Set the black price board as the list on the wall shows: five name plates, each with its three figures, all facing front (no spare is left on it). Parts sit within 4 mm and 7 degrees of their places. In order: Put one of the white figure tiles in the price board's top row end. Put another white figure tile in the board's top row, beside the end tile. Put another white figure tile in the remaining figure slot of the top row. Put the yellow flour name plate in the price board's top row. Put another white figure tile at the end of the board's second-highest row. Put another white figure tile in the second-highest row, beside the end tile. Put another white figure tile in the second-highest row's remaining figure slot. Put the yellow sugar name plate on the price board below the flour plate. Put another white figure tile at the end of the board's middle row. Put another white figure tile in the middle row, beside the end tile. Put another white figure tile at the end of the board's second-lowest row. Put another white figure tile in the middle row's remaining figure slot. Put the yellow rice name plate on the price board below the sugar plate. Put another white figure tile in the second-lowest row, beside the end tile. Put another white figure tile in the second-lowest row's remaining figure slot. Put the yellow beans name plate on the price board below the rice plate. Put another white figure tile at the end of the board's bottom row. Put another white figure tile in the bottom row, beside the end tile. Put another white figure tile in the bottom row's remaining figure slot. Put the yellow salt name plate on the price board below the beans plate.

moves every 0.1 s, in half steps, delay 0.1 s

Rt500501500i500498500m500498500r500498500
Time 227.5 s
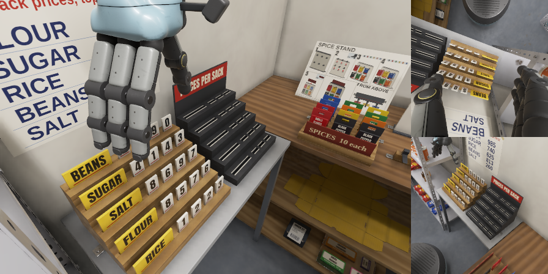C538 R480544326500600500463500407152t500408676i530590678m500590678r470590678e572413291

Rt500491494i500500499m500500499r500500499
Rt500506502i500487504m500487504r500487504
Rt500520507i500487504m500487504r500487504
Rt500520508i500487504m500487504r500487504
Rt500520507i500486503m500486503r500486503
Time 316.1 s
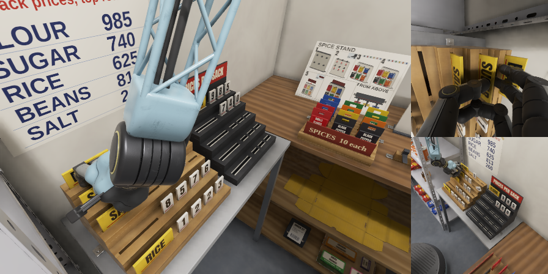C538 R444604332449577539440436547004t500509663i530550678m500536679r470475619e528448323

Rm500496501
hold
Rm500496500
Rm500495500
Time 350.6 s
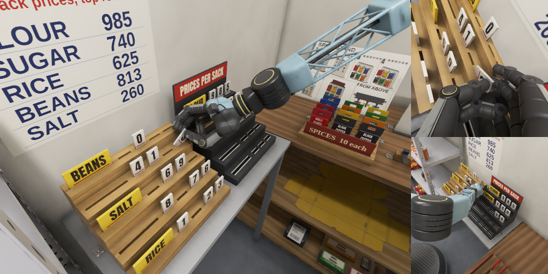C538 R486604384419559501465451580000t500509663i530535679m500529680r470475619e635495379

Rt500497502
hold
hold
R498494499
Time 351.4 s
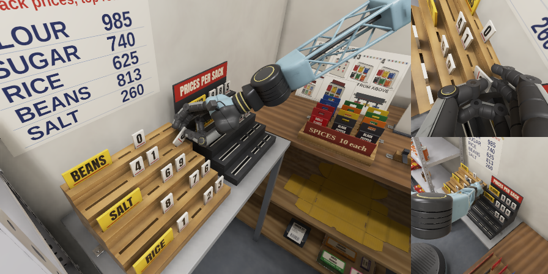C538 R486599384419559501465451580000t500506665i530533679m500528679r470475619e635492379

R507462498
R505476496
hold
R500500500
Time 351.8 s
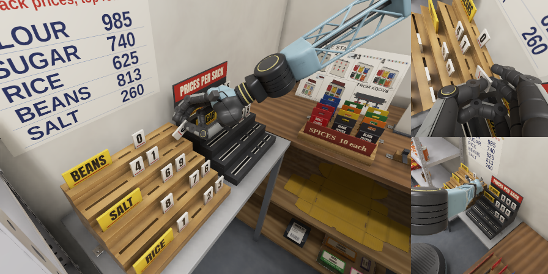C538 R486595384419559501465451580000t500505666i530533679m500528679r470475619e636487377

hold
hold
R502490501
R505480504
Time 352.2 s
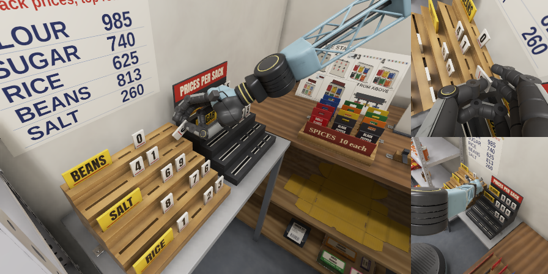C538 R487594384419559501465451580000t500505666i530533679m500528679r470475619e636486377

R519474512
R534476521503500500500
R553490533512500491500
R565504540520500480500
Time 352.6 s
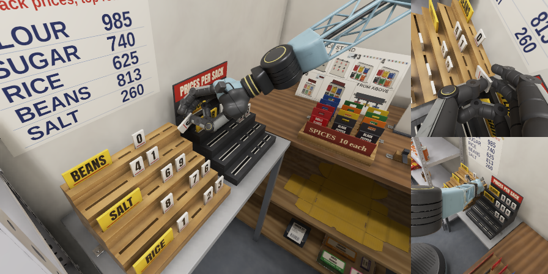C538 R496591390422562504463448577000t500505666i530533679m500528679r470475619e640479374

R568510542525502477500
R571514542527502475500
R574516545527502475500
R571516545527502475500e455426470
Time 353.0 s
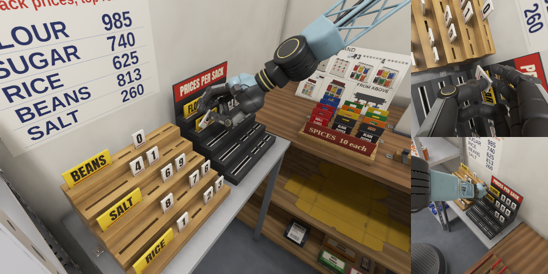C538 R509594398432571516455442568000t500505666i530533679m500528679r470475619e635462368

R570518544527502475500e448434473
R571518545526502472500e442438473
R570516544526502472500e438444475
R570518544528504474500e433452479
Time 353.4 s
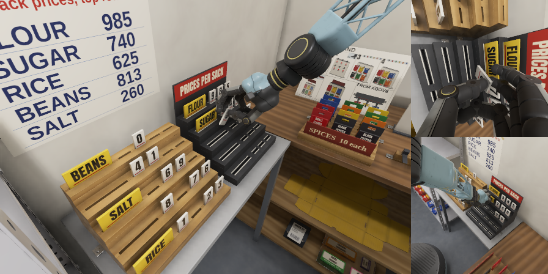C538 R524598408445578531445439557000t500505666i530533679m500528679r470475619e626450363

R571518545528504474500
R571518545527502475500
R571518545527502475500
R573520543528504474500
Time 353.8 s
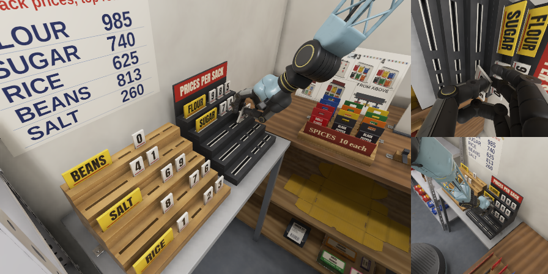C538 R542602419461578549434439544000t500505666i530533679m500528679r470475619e615445360

R568524542526504472500
R564532539526502472500
R548540529528502474500e430532519
R529548515526504477500
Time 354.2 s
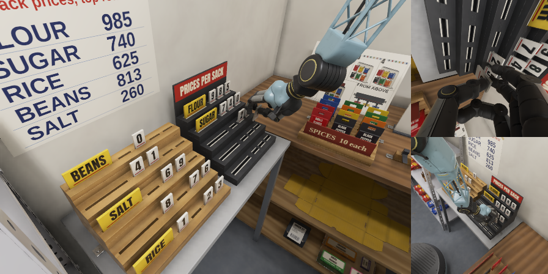C538 R554607426473573562425443535000t500505666i530533679m500528679r470475619e603447362

R510542503518504483500
R501532498
hold
R500506500
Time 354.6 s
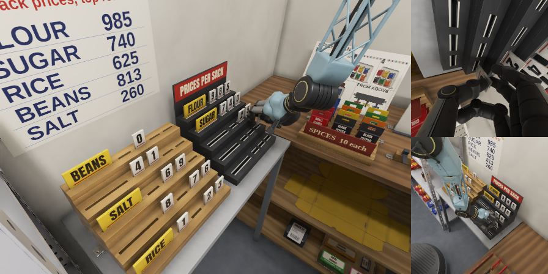C538 R555614427479570568422446532000t500505666i530533679m500528679r470475619e595454365

hold
hold
hold
R496504499502500497500
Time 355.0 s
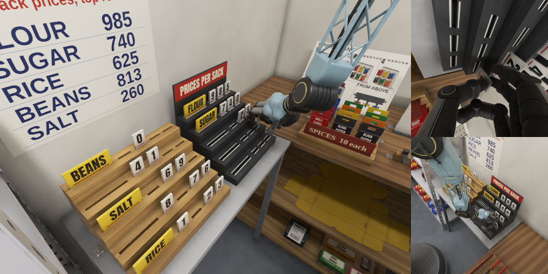C538 R555614427480570568422446532000t500505666i530533679m500528679r470475619e594454365

R493508500505500494500
R491510498
R493508500
R497508500
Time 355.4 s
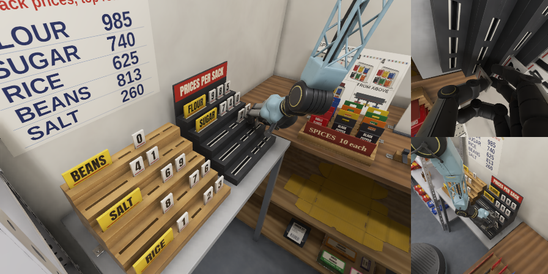C538 R554616427482569570420448531000t500505666i530533679m500528679r470475619e590456366

R497508498
R496506495
R496502495
R500502500496500502500
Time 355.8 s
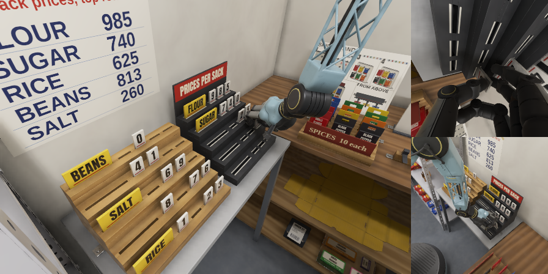C538 R553617427482569570420448531000t500505666i530533679m500528679r470475619e589457366

R504504505488500509500
R505504509485498513500
R505506509485496513500
R505506509486496512500
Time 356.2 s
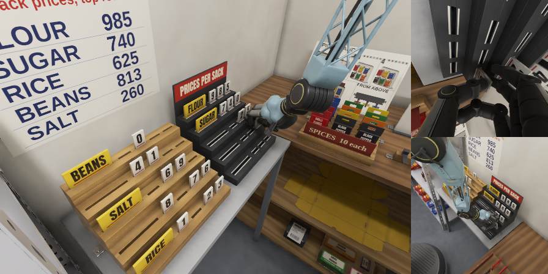C538 R554618428476574563424445535000t500505666i530533679m500528679r470475619e598456367

R502508507488498509500
R502508504494498505500
R499506502498498503500
R500504500
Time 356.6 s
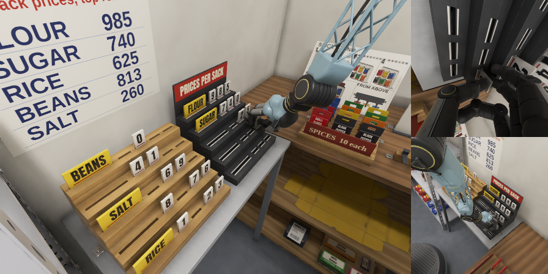C538 R554620429472576559426444537000t500506665i530533678m500528679r470475619e605458368

R500500500500500500500t500506495i500500499
Rt500509494
Rt500509493
Rt500508494
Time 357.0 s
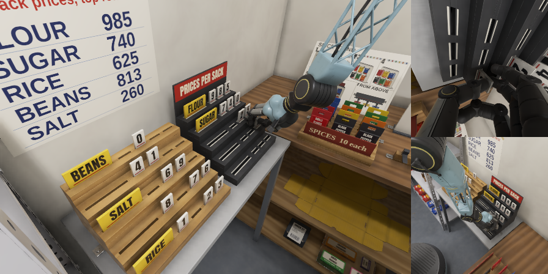C538 R554620429472576559426444537000t500510662i530532678m500530679r470475619e605458369

Rt500506496
Rt500503499
R500498500t500501502m500505500
Rt500499503m500504500
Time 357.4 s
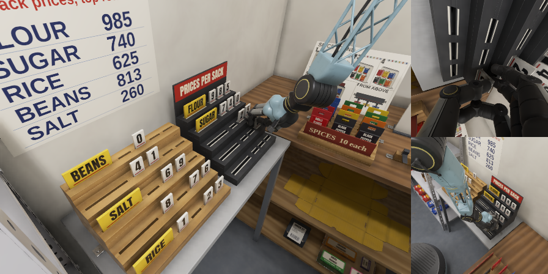C538 R554620429472576559426444537000t500512661i530532678m500531680r470475619e605458368

R500500500t500496504
Rt500492505m500503499
Rt500493503i500500501m500501500
Rt500498500
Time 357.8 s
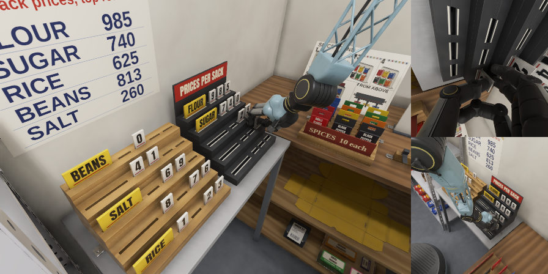C538 R554620429472576559426444537007t500506666i530533678m500536679r470475619e605458368

Rt500502498m500500499
Rt500504497m500500499
Rt500503497m500501499
hold
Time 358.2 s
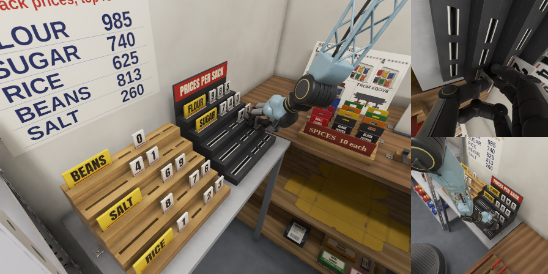C538 R554620429472576559426444537004t500508664i530533678m500536678r470475619e605458368

hold
hold
R500474500
R497450498
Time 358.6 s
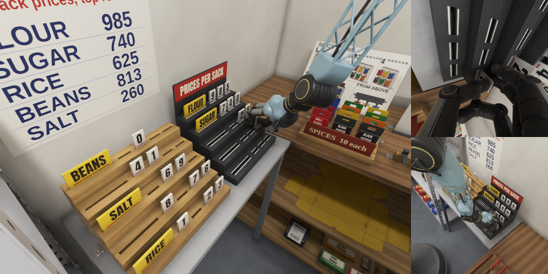C538 R554618429472576559426444537004t500509662i530532678m500536678r470475619e605456368

R485446483
R468460466
R445474447
R428482429e433476476
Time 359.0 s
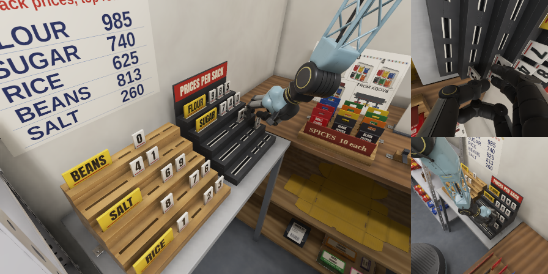C538 R548609422472576559426444537004t500509662i530532678m500536678r470475619e598447361

R420488421499500502500e433482479
R421488419496500505500e441482478
R421490419495500506500e452488481
R420490421491498508500e464490485
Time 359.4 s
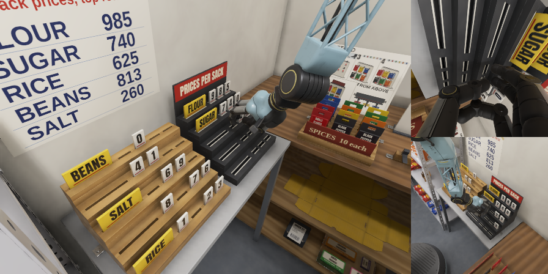C538 R531606405470576557428442538004t500509662i530532678m500536678r470475619e586444357

R419490422489498511500e474492488
R421490422487498513500e483496492
R423490420488496516500e486500495
R421488422488496516500e488502499
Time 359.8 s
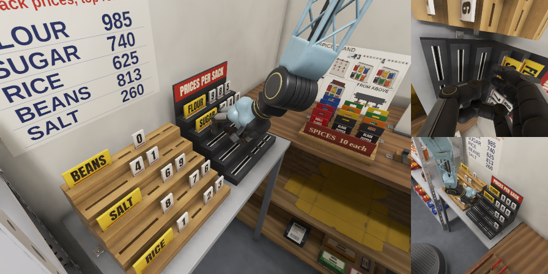C538 R514604388462577550433439542004t500509662i530532678m500536678r470475619e581442355

R423490423486496515500
R421490422486496515500
R421490422490496513500
R421490422491498511500e464510495
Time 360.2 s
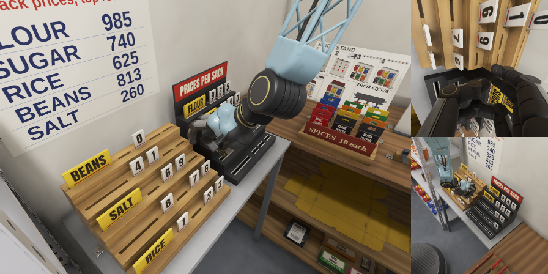C538 R497602372453577543438437546004t500509662i530532678m500536678r470475619e575443354

R420492421494498508500e453508489
R424496421496498505500e439508481
R434504432498498503500e436512481
R449514448e445520490
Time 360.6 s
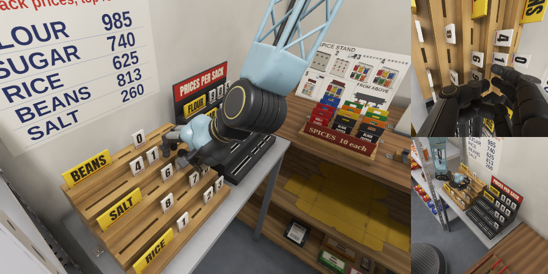C538 R481601355449577540440436547004t500509662i530532678m500536678r470475619e563445350

R472524474e465528503
R490528493e483530512
R500518500e494520511
R502506501500500500500e501506506
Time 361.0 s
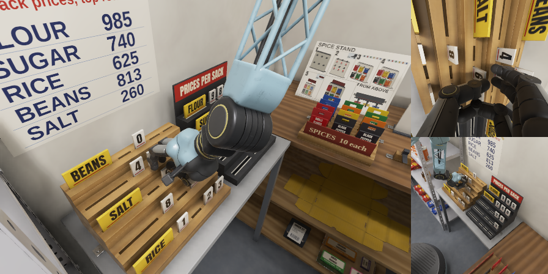C538 R477606352449577539440436548004t500509662i530532678m500536678r470475619e558450351

hold
hold
Ri500505500
Ri500506501
hold
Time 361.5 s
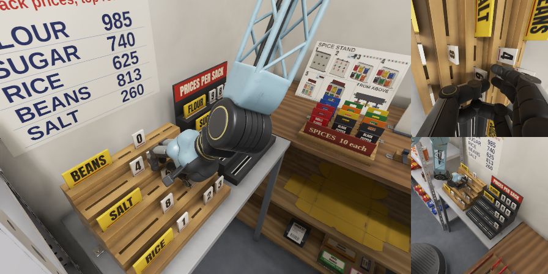C538 R477606352449577539440436548004t500509662i530534679m500536678r470475619e558451351

Ri500506500
hold
Ri500504500
Ri500505500
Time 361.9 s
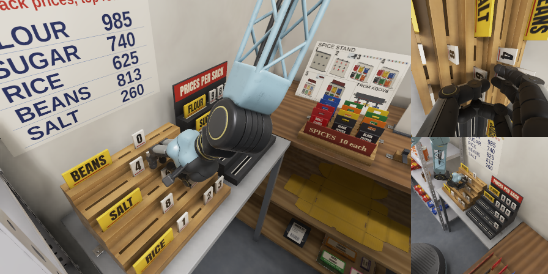C538 R477606352449577539440436548004t500509662i530542679m500536678r470475619e558451351

Ri500505500
hold
Ri500504499
Ri500504499
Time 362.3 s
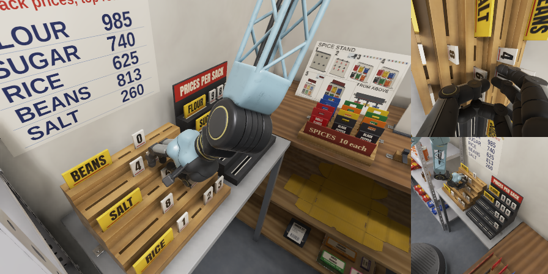C538 R477606352449577539440436548004t500509662i530546679m500536678r470475619e558451351

Ri500505499
hold
R501508498i500502500
R501518498
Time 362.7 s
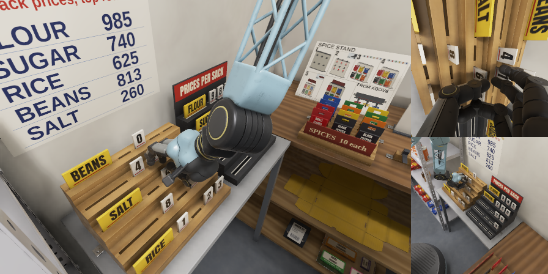C538 R477607352449577539440436548004t500509662i530550678m500536678r470475619e558451352

R500524500
R500522500
R497516500
R495512504
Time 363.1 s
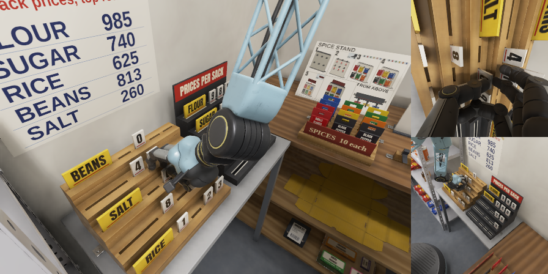C538 R477611352449577539440436548004t500509662i530551678m500536678r470475619e556456354

hold
hold
hold
hold
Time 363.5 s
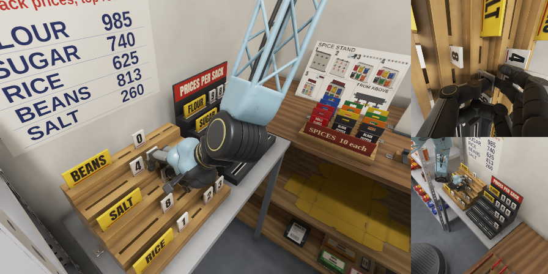C538 R477612352449577539440436548004t500509662i530551678m500536678r470475619e556456354

Rm500495500
Rm500497501
Rm500497501
Rm500497501
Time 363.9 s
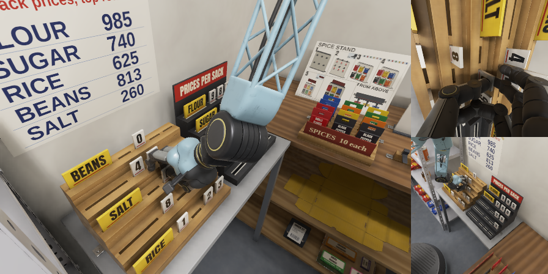C538 R477612352449577539440436548001t500509662i530551678m500533679r470475619e556456354

Rm500496500
Rm500495500
Rm500495499
Rt500499501m500495499
Rt500499502m500495499
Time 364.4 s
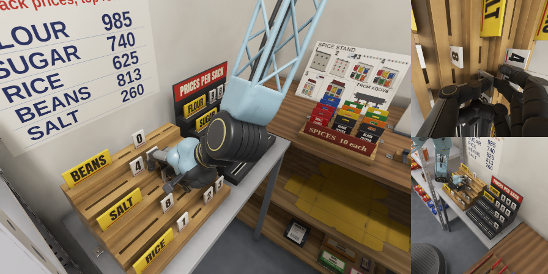C538 R477612352449577539440436548000t500509663i530551678m500530679r470475619e556456354

hold
Rt500500501
Rt500500501
R500498500
R500484500
R500466500
